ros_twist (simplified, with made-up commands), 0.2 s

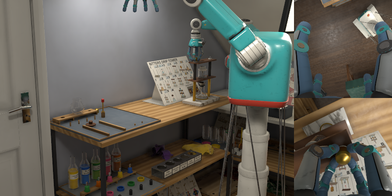R 410 -538 1154, -2 1 -100, 100 -2 -2, 23, tips 0 -18 124, 19 0 124, 0 18 124, -19 0 124. L 504 240 1466, 0 0 -100, 0 -100 0, 126, tips 0 73 123, 73 0 123, 0 -73 123, -73 0 123. Base. Camera -51 1853 1493, 30 -92 -24, -95 -31 0

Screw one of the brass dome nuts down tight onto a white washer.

right_twist: {linear: {x: 0.004, y: 0.000, z: 0.002}, angular: {x: 0.00, y: 0.00, z: 0.00}}
right_gripper: {position: 0.008}
right_thumb: {thumb_x: 0.000, thumb_y: -0.001, thumb_z: -0.009}
right_index: {index_x: -0.042, index_y: 0.000, index_z: -0.013}
right_middle: {middle_x: 0.000, middle_y: -0.011, middle_z: -0.013}
right_ring: {ring_x: 0.014, ring_y: 0.000, ring_z: -0.009}
left_twist: {linear: {x: 0.000, y: 0.000, z: 0.000}, angular: {x: 0.00, y: 0.00, z: 0.00}}
left_gripper: {position: 0.126}
left_thumb: {thumb_x: 0.000, thumb_y: 0.000, thumb_z: 0.000}
left_index: {index_x: 0.000, index_y: 0.000, index_z: 0.000}
left_middle: {middle_x: 0.000, middle_y: 0.000, middle_z: 0.000}
left_ring: {ring_x: 0.000, ring_y: 0.000, ring_z: 0.000}
cmd_vel: {linear: {x: 0.000, y: 0.000}, angular: {z: 0.00}}
